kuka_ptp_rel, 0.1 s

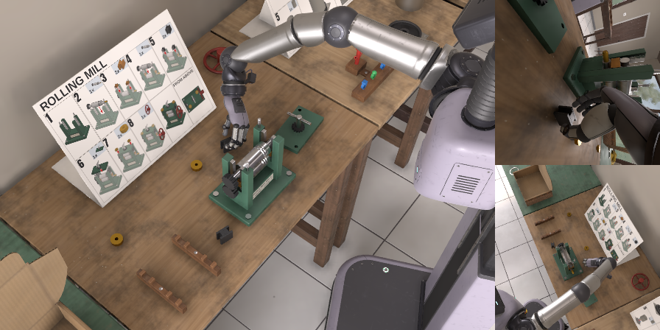R joints 102 17 17 52 21 -70 -163, 572 -118 35, 33 31 -89, -68 73 0, 35, tips 13 16 104, 18 64 105, 3 64 105, -10 65 102. Torso joints 733. Base. Camera 298 812 1241, 14 -57 -81, -97 -24 0

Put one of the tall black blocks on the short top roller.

PTP_REL {A1 -0.21, A2 -0.05, A3 0.05, A4 -0.23, A5 0.00, A6 -0.03, A7 -0.01}
GRIP(22.7)
SET_thumb({thumb_x 0.0, thumb_y 10.2, thumb_z -2.1})
SET_index({index_x 0.0, index_y -6.2, index_z -1.2})
SET_middle({middle_x 0.0, middle_y -3.3, middle_z -1.2})
